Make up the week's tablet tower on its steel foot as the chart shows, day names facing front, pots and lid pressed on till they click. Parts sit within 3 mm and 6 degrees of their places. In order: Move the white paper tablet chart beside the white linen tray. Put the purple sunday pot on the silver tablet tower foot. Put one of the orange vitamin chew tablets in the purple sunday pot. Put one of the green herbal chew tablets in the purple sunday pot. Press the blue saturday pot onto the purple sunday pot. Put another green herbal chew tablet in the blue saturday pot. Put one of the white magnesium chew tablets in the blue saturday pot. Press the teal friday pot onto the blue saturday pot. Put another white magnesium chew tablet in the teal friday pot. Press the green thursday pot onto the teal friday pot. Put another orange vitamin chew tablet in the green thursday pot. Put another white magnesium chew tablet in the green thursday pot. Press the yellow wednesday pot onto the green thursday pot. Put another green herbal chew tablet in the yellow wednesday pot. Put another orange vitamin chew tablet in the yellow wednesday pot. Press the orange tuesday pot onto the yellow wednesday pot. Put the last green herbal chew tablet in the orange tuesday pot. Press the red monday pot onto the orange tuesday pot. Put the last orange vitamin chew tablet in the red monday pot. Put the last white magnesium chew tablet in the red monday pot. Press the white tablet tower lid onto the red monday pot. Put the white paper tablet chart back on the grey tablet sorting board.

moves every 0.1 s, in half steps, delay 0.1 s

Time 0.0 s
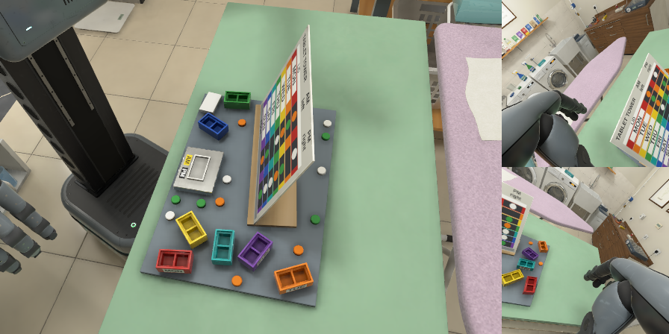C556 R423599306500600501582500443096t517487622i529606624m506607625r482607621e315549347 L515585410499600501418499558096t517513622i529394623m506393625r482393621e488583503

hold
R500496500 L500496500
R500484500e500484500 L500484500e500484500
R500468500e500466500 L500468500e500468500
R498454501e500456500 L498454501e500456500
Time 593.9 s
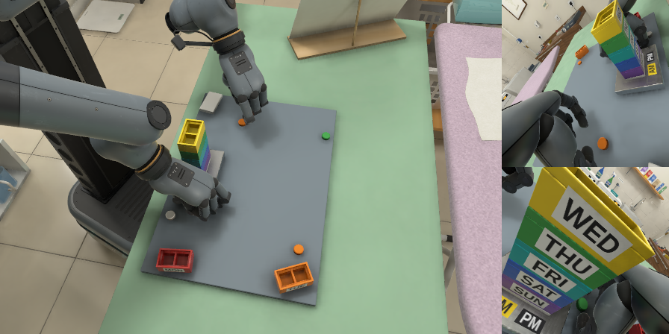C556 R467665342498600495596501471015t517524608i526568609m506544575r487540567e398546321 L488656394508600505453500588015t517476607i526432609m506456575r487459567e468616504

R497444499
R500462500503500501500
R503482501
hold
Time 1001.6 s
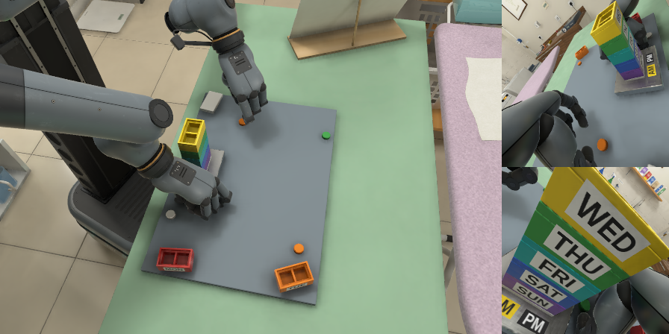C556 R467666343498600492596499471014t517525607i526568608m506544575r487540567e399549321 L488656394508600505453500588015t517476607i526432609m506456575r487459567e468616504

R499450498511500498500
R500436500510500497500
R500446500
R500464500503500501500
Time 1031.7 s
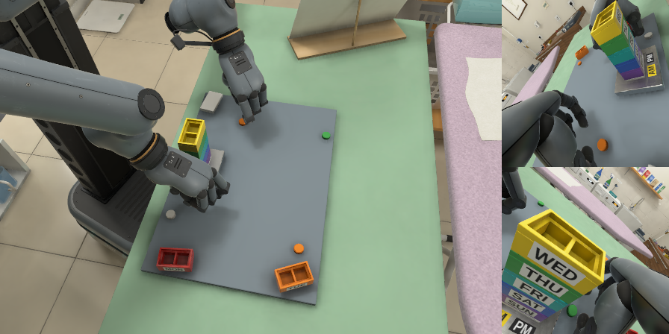C556 R467659343498600495595500470015t517524608i526568609m506544575r487540567e396543322 L488656394508600505453500588015t517476607i526432609m506456575r487459567e468616504

R498528501494500501500
R498518501
R498514501
R498510501
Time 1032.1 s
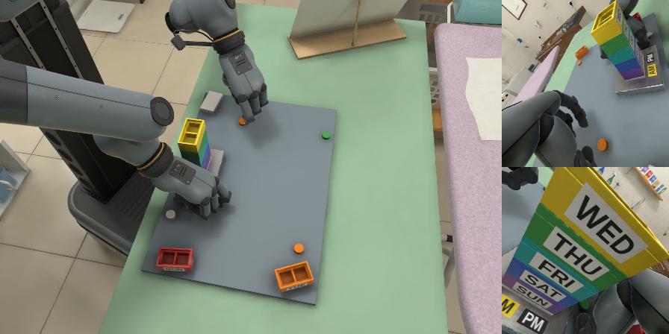C556 R467666343497600491595500470015t517524608i526567609m506544575r487540567e400548322 L488656394508600505453500588015t517476607i526432609m506456575r487459567e468616504

hold
Ri500501501
hold
R498506501
R497494499506500499500
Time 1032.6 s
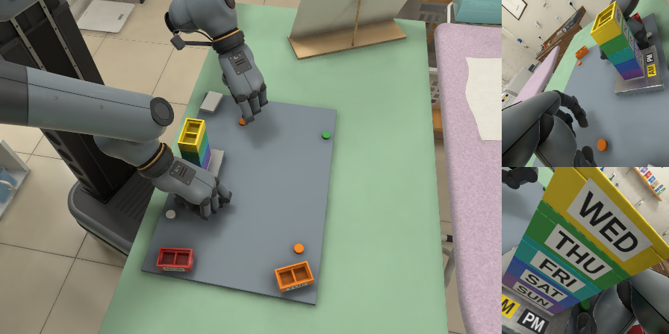C556 R467666343498600491595500470014t517525607i526567608m506544575r487540567e400549322 L488656394508600505453500588015t517476607i526432609m506456575r487459567e468616504

R497476499512500497500i500502501e485474497
R501450497512500497500i500501500e476454498
R499436498511500498500e468450498
R498446501i500499500e478458502
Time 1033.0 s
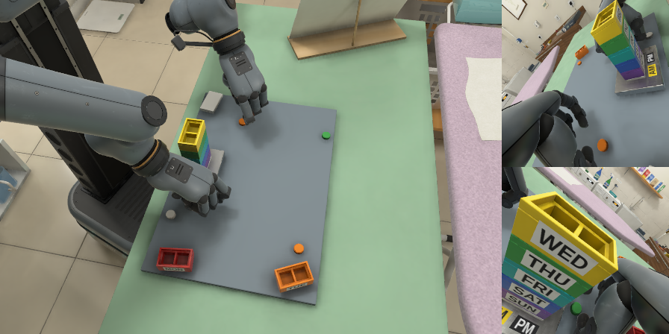C556 R467659343499600498595500470015t517524608i526569609m506544575r487540567e397544321 L488656394508600505453500588015t517476607i526432609m506456575r487459567e468616504

R500464500e489470504
R502482499e495484503
Re498494501
R500500500502500499500
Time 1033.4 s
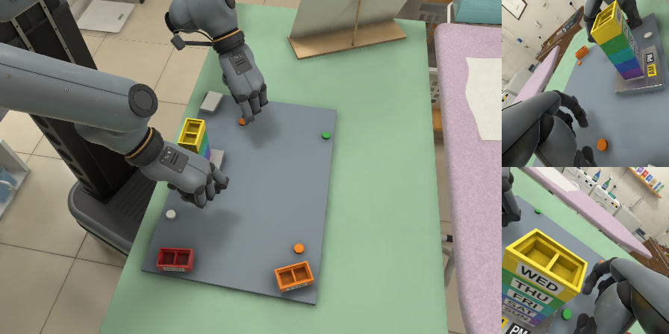C556 R467653343499600500595501470015t517524608i526568609m506544575r487540567e393537322 L488656394508600505453500588015t517476607i526432609m506456575r487459567e468616504

hold
hold
R501516502497498502500
R501536502490500503500
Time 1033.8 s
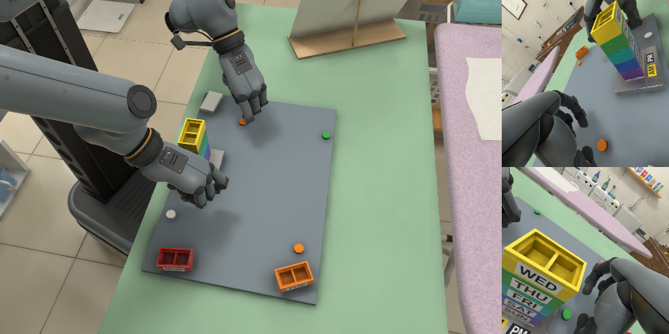C556 R467653343500600500595500470015t517524608i526568609m506544575r487540567e393537322 L488656394508600505453500588015t517476607i526432609m506456575r487459567e468616504

R501550502488500503500
R501554502489500502500
R498544501492500502500
R498530501494500501500
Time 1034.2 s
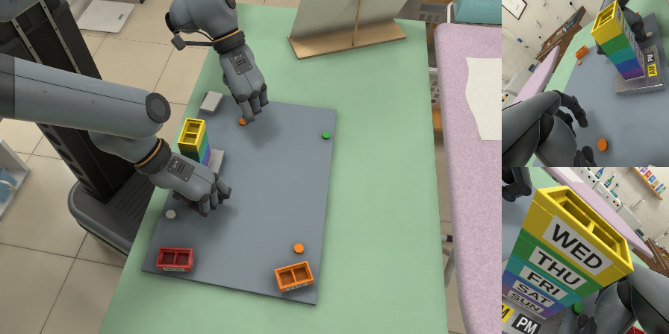C556 R467664343497600493596501470015t517524608i526568609m506544575r487540567e398545322 L489656394508600505453500588015t517476607i526432609m506456575r487459567e468616504

R500518500
R501514502
R498510501
hold
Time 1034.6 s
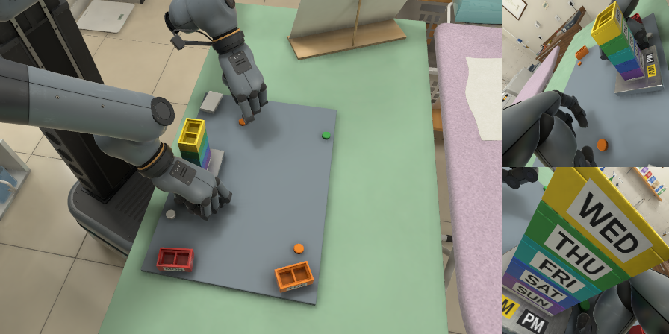C556 R467666343497600490596500470014t517524607i526567608m506544575r487540567e400548322 L488656394508600505453500588015t517476607i526432609m506456575r487459567e468616504

Ri500501501
hold
R497506499i500502501
R497494499506500499500
R497476499512500497500
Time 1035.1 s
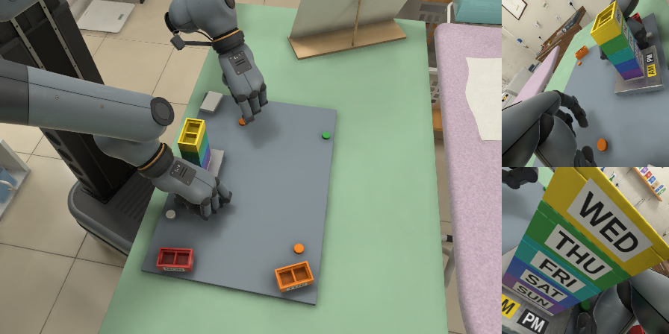C556 R467666343497600491596500470014t517525607i526567608m506544575r487540567e400548322 L488656394508600505453500588015t517476607i526432609m506456575r487459567e468616504

R499450498512500497500e476456498
R499436498511500498500i500499500
R500444500506500499500
R501464502
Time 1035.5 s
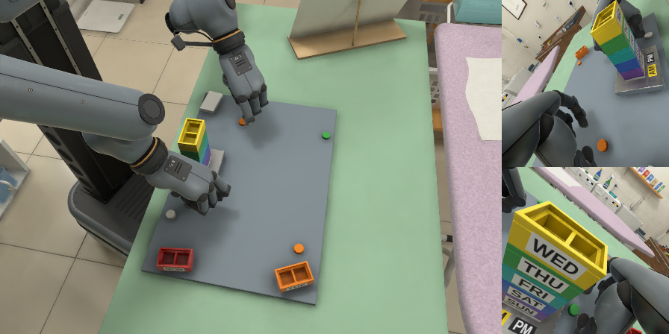C556 R467658343499600499596500470015t517524608i526569609m506544575r487540567e395541321 L488656394508600505453500588015t517476607i526432609m506456575r487459567e468616504

R500484500
hold
hold
hold
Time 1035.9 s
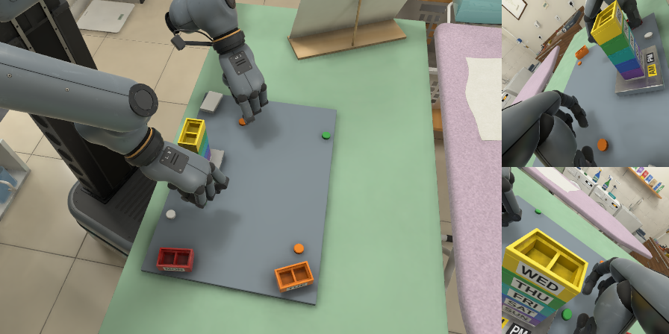C556 R467653343499600500595501470015t517524608i526568609m506544575r487540567e393537322 L488656394508600505453500588015t517476607i526432609m506456575r487459567e468616504

R501516502496500500500
R501534502492500502500
R501548502490500503500
R501554502490500503500
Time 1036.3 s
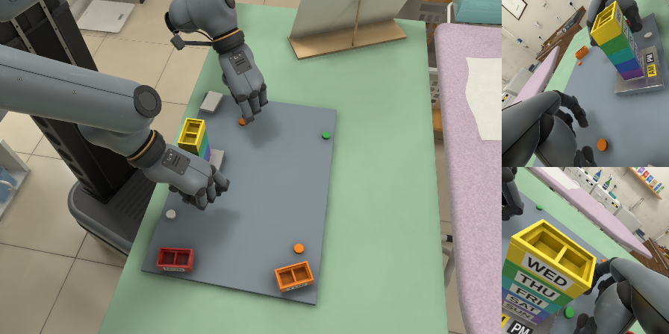C556 R467656343499600497595501470015t517524608i526568609m506544575r487540567e395540322 L488656394508600505453500588015t517476607i526432609m506456575r487459567e468616504

R501544502494500501500
R498528501496500500500
R499518498
R498514501
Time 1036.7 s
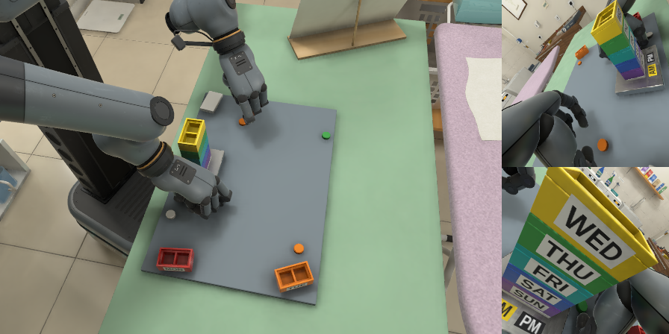C556 R467666343497600492595501470015t517524608i526568609m506544575r487540567e400547322 L488656394508600505453500588015t517476607i526432609m506456575r487459567e468616504

hold
R498508501
Ri500501501
hold
R498506501
R498492501504500500500
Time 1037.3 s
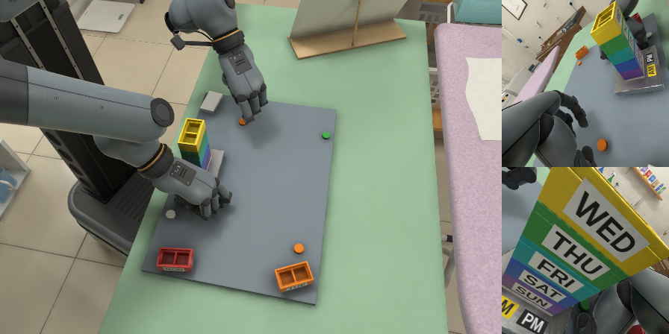C556 R467666343497600491595500470014t517525607i526567608m506544575r487540567e400548322 L488656394508600505453500588015t517476607i526432609m506456575r487459567e468616504

R499476498510500497500
R501452497511500496500
R499436498510498497500e472446500
R498444501506498499500
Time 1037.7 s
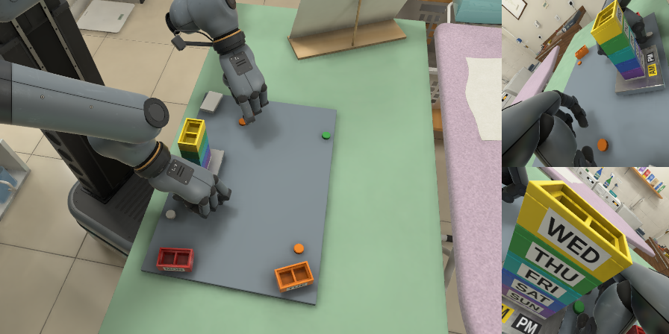C556 R467661343499600497595500470015t517524608i526568609m506544575r487540567e396544321 L489656394508600505453500588015t517476607i526432609m506456575r487459567e468616504

R499464503
R501484502
hold
hold
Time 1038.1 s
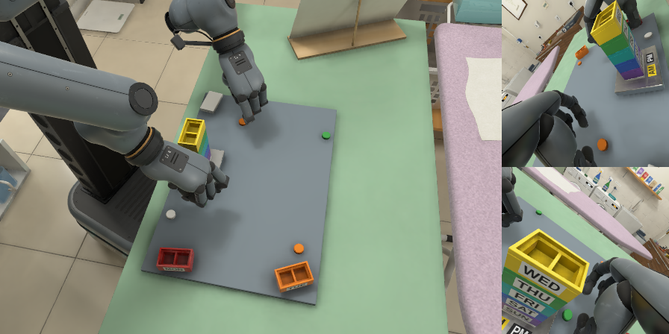C556 R467653343500600500596500471015t517524608i526568609m506544575r487540567e393537322 L488656394508600505453500588015t517476607i526432609m506456575r487459567e468616504

hold
R498516501496500500500
R498534501492500502500
R500550500490502503500
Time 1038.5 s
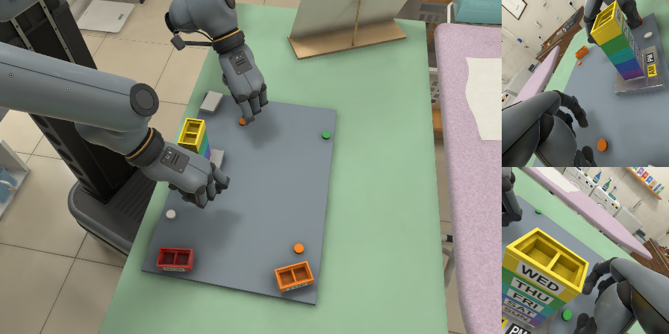C556 R467654343500600498596500471015t517524608i526568609m506544575r487540567e394538322 L488656394508600505453500588015t517476607i526432609m506456575r487459567e468616504

R500554500490502503500
R500544500492500502500
R498528501
R500518500497500499500
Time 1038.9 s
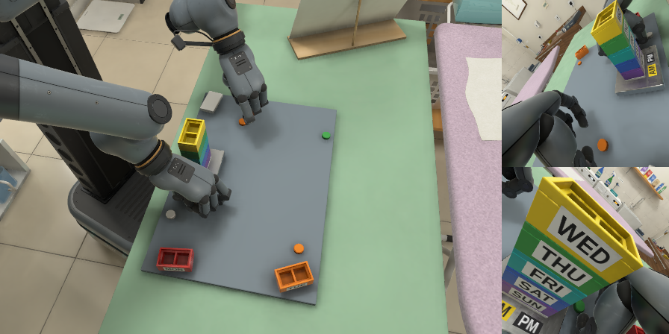C556 R467664343497600492596501470015t517524608i526568609m506544575r487540567e400546322 L489656394508600505453500588015t517476607i526432609m506456575r487459567e468616504

R498514501
hold
R498508501
hold
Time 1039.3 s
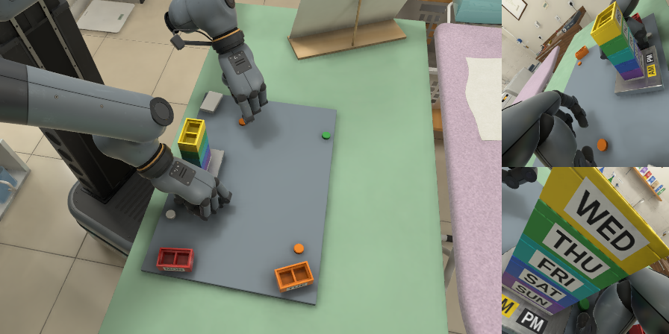C556 R467666343498600491595499470014t517525607i526568608m506544575r487540567e400548322 L488656394508600505453500588015t517476607i526432609m506456575r487459567e468616504

hold
R497492499504500500500
R499476498511500498500
R501452497512500497500
R499438498511500496500e472448500
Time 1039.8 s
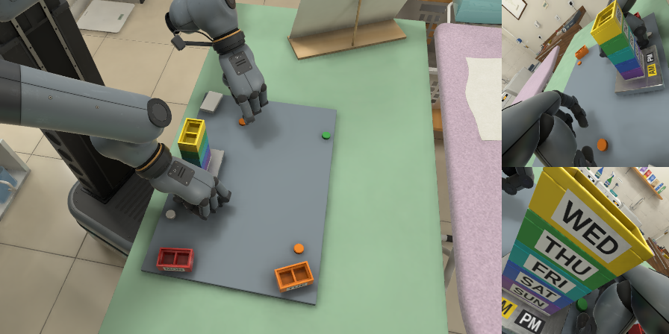C556 R467664343498600495595500470015t517524608i526568609m506544575r487540567e398546322 L488656394508600505453500588015t517476607i526432609m506456575r487459567e468616504

R498444501e482450506
R499462503e489468504
R501484502e494486501
R502496499501500502500e498496501
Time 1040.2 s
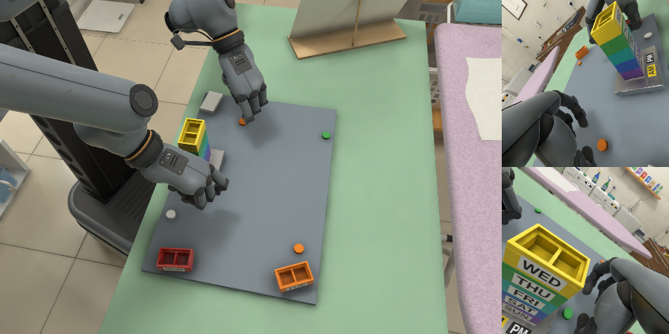C556 R467653343500600500595500470015t517524608i526568609m506544575r487540567e394537322 L488656394508600505453500588015t517476607i526432609m506456575r487459567e468616504

hold
hold
R500516500496500500500
R500536500492500502500
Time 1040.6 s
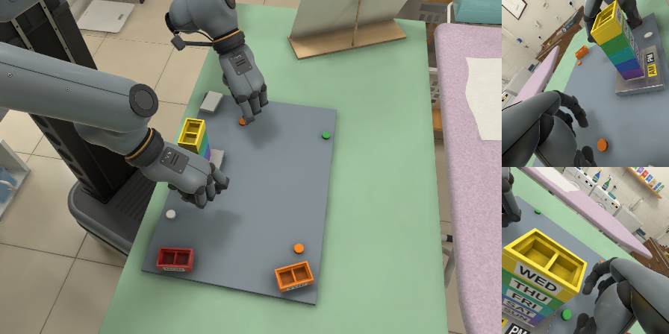C556 R467653343499600500595500470015t517524608i526568609m506544575r487540567e393537322 L488656394508600505453500588015t517476607i526432609m506456575r487459567e468616504

R501550502490500503500
R501554502489500502500
R500544500491500501500
R498530501
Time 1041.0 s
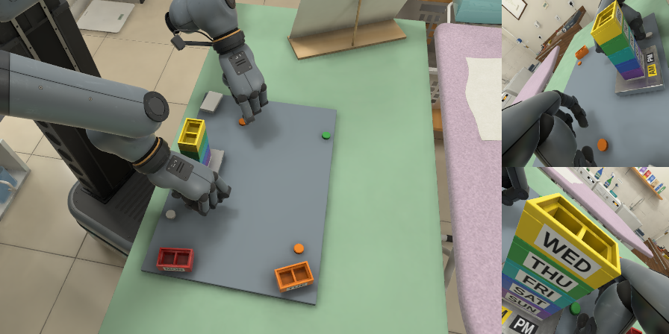C556 R467662343498600493595500470015t517524608i526568609m506544575r487540567e399544322 L488656394508600505453500588015t517476607i526432609m506456575r487459567e468616504

R500518500497500499500
R500512500
R498510501
hold
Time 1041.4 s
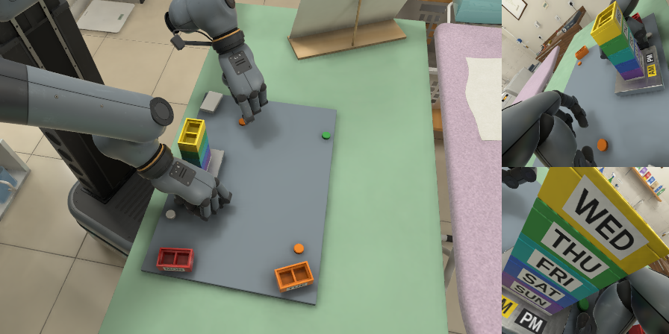C556 R467666343498600491596499470014t517525607i526568609m506544575r487540567e400548322 L488656394508600505453500588015t517476607i526432609m506456575r487459567e468616504

hold
R499494498505500501500
R499476498512500500500
R502452499512500497500
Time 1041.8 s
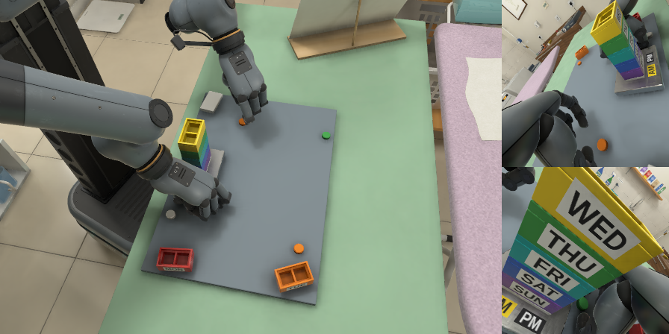C556 R467665343498600494595500470015t517525608i526568609m506544575r487540567e400548322 L488656394508600505453500588015t517476607i526432609m506456575r487459567e468616504

R500436500511500498500e475446501
R497444499506500499500e479452503
R498462501e482474501
R500484500e490490499
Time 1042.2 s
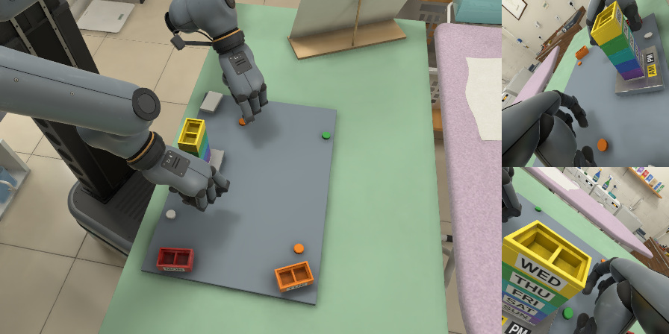C556 R467654343499600499595500470015t517524608i526568609m506544575r487540567e394538322 L488656394508600505453500588015t517476607i526432609m506456575r487459567e468616504

Re497498499
hold
hold
R499514503497500502500
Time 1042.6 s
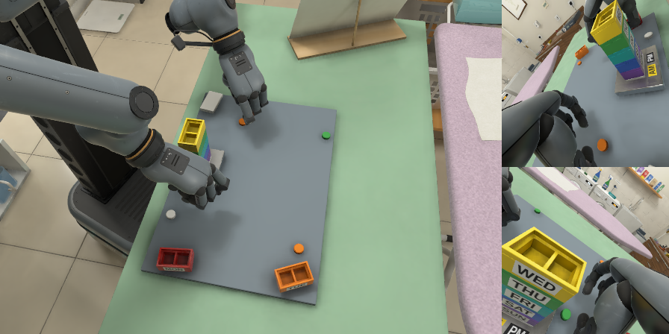C556 R467653343499600500595501470015t517524608i526568609m506544575r487540567e393537322 L488656394508600505453500588015t517476607i526432609m506456575r487459567e468616504

R500534504492500502500
R500550504490500503500
R499554503491500501500
R499542503493500500500
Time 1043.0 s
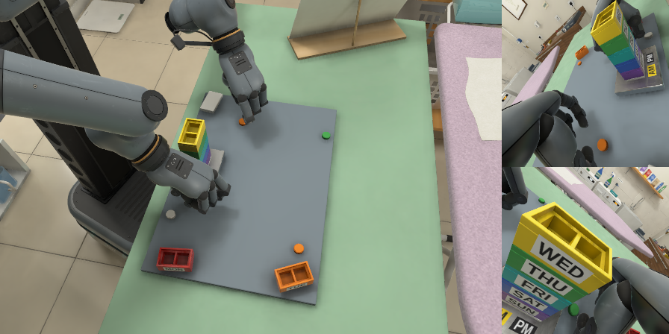C556 R467661343497600494595501470015t517524608i526568609m506544575r487540567e397542322 L488656394508600505453500588015t517476607i526432609m506456575r487459567e468616504

R498528501496500500500
R500518500
R500514500498500501500
hold
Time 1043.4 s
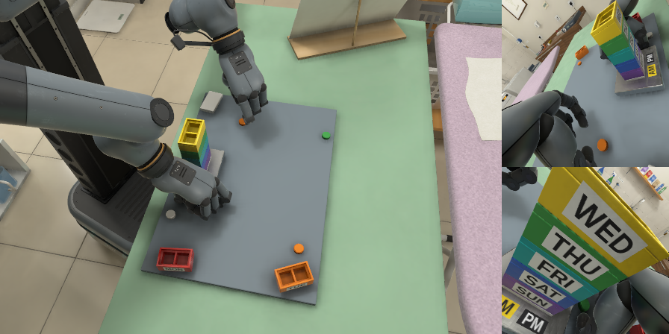C556 R467666343497600492595500470015t517524608i526568609m506544575r487540567e400548322 L488656394508600505453500588015t517476607i526432609m506456575r487459567e468616504

R498508501
hold
hold
R497492499506500499500
R497474499511500496500
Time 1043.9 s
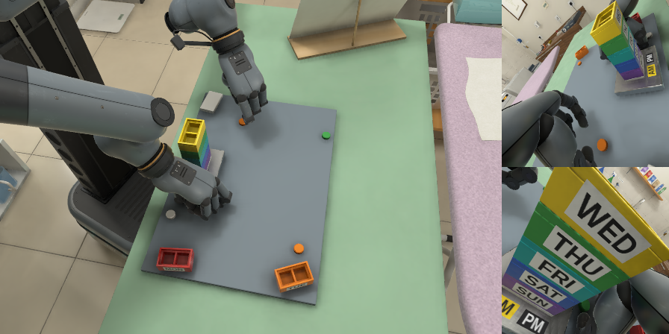C556 R467666343497600492595500470014t517525608i526568609m506544575r487540567e400548322 L488656394508600505453500588015t517476607i526432609m506456575r487459567e468616504

R499452498511500496500
R497438499510500497500
R498446501506500499500
R500464500
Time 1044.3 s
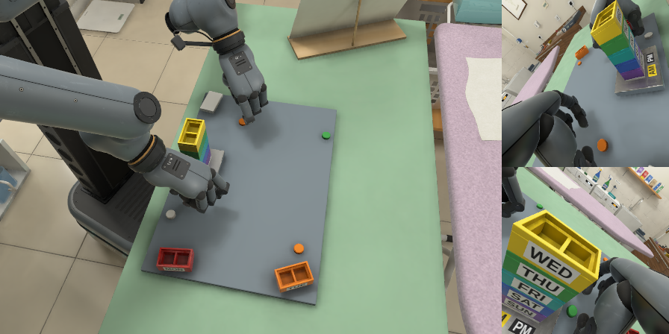C556 R467656343500600499595500470015t517524608i526568609m506544575r487540567e394542321 L488656394508600505453500588015t517476607i526432609m506456575r487459567e468616504

R502482499
hold
hold
hold
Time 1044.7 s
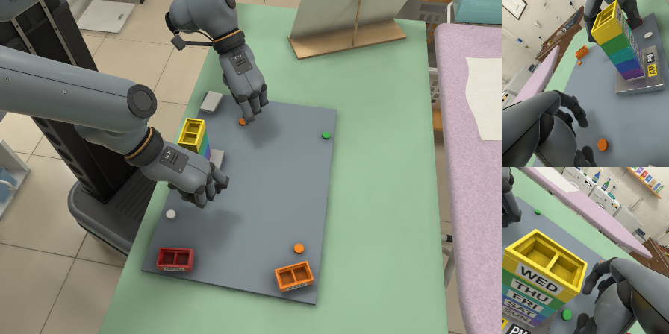C556 R467653343500600500595500470015t517524608i526568609m506544575r487540567e392538321 L488656394508600505453500588015t517476607i526432609m506456575r487459567e468616504

R499516503496500500500
R499536503492500502500
R501550502490500503500e533532504
R502554499490500503500
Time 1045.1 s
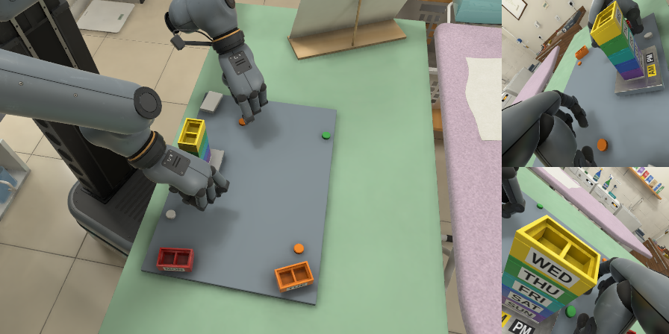C556 R467658343499600496595500470015t517524608i526568609m506544575r487540567e394541321 L488656394508600505453500588015t517476607i526432609m506456575r487459567e468616504

R500544500492500502500
R499530503496500500500
R500518500497500499500
R498514501
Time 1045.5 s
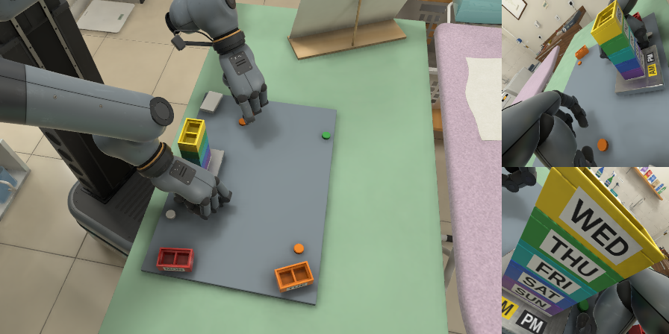C556 R467666343497600492595500470015t517524608i526568609m506544575r487540567e400547322 L488656394508600505453500588015t517476607i526432609m506456575r487459567e468616504

hold
hold
hold
R497494499504500500500
R497476499511500498500
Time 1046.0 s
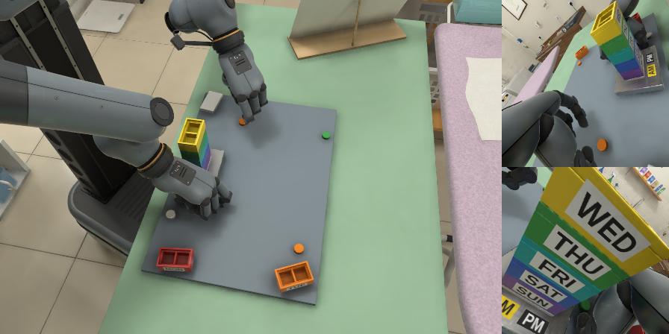C556 R467666343498600491595499470014t517525607i526568608m506544575r487540567e400548322 L488656394508600505453500588015t517476607i526432609m506456575r487459567e468616504

R501452497512500497500
R499438498511500498500
R500444500
R500462500
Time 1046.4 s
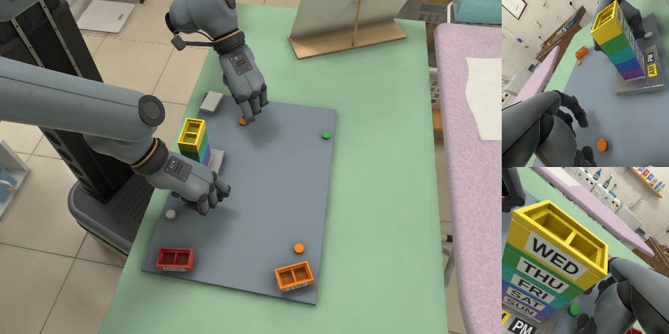C556 R467658343499600499595500470015t517524608i526569609m506544575r487540567e395542321 L488656394508600505453500588015t517476607i526432609m506456575r487459567e468616504

R500482500
R500496500
hold
hold
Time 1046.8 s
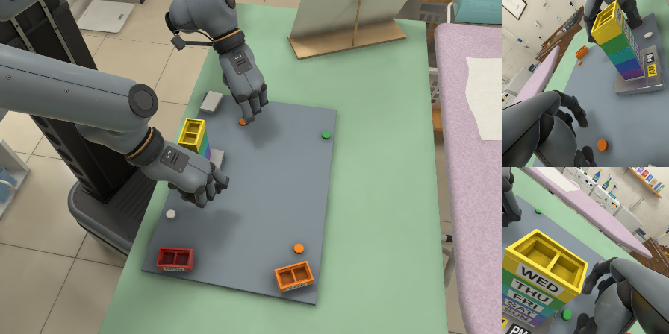C556 R467653343499600500595501470015t517524608i526569609m506544575r487540567e393538321 L488656394508600505453500588015t517476607i526432609m506456575r487459567e468616504

R500516500497500499500
R501534502494500501500
R501550502490500503500e534534506
R500554500489500502500
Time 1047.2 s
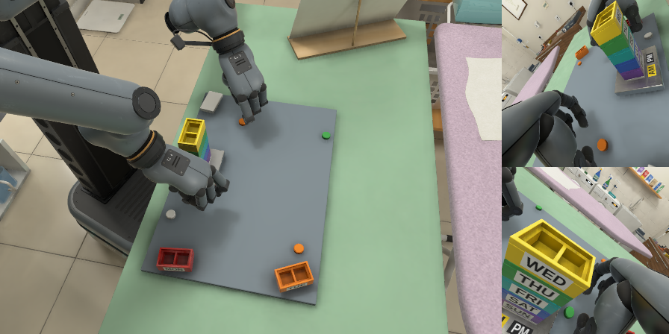C556 R467656343499600498595501470015t517524608i526569609m506544575r487540567e395540321 L488656394508600505453500588015t517476607i526432609m506456575r487459567e468616504

R500544500491500501500
R501528502
R500518500497500499500
R498514501
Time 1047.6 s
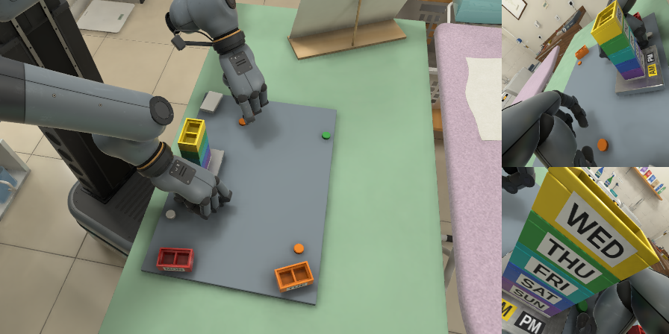C556 R467666343497600492595500470015t517524608i526569609m506544575r487540567e400547322 L488656394508600505453500588015t517476607i526432609m506456575r487459567e468616504

hold
hold
hold
R497494499505500501500
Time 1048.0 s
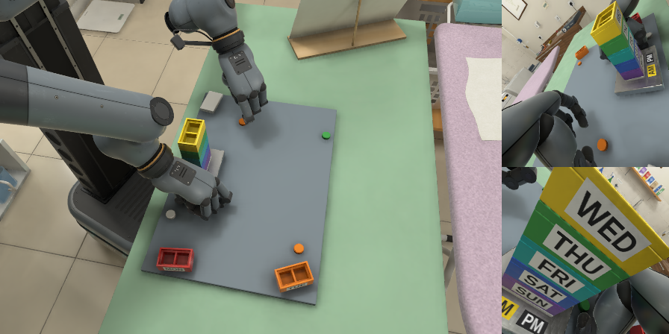C556 R467666343498600491595499470014t517525607i526568608m506544575r487540567e400548322 L488656394508600505453500588015t517476607i526432609m506456575r487459567e468616504

R497476499512500500500
R501452497512498497500
R500438500511500498500
R500446500506500499500
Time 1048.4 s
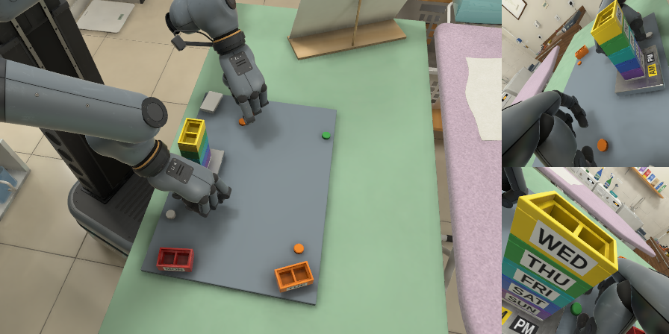C556 R467660343499600498596500471015t517524608i526569609m506544575r487540567e396544321 L488656394508600505453500588015t517476607i526432609m506456575r487459567e468616504

R500462500
R500482500
hold
R500500500
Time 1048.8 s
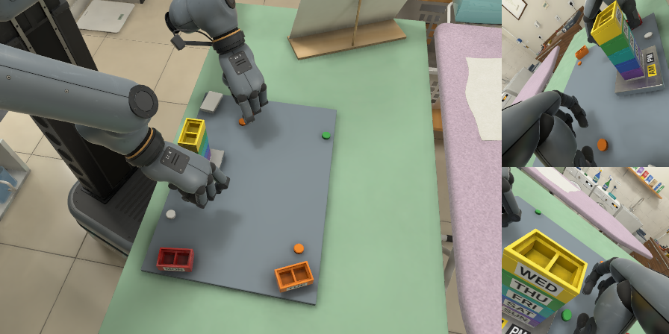C556 R467653343499600500596501471015t517524608i526569609m506544575r487540567e393537322 L488656394508600505453500588015t517476607i526432609m506456575r487459567e468616504

hold
R500502500
R498518501496500500500
R499534503492500502500
R500546500490500503500
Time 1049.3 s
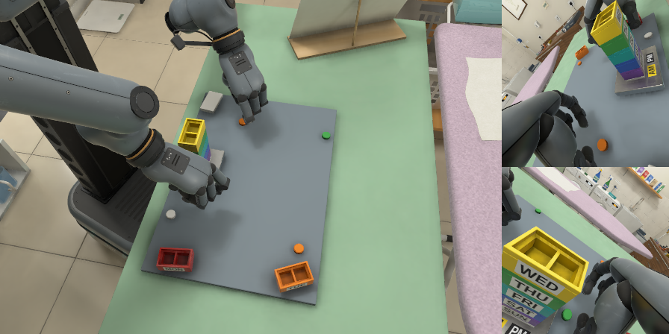C556 R467654343499600499596501470015t517524608i526569609m506544575r487540567e394539321 L488656394508600505453500588015t517476607i526432609m506456575r487459567e468616504

R501552502489500502500e534536506
R499544503491500501500e526532505
R498530501494500501500
R499518498
